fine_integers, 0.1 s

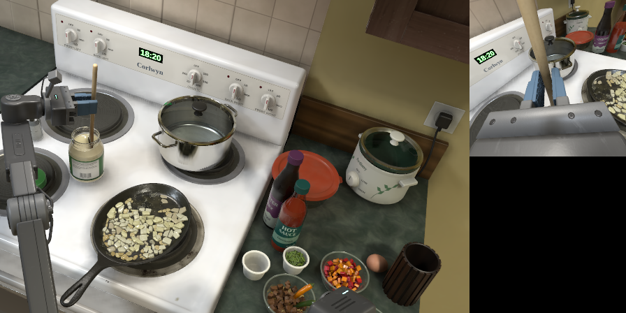R 580 187 240, 60 -79 -9, -80 -60 -1, 16. Camera -393 -292 1060, 75 7 -66, 23 -96 16
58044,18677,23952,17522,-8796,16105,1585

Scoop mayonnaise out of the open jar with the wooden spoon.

58230,17775,23228,18198,-9564,15563,49
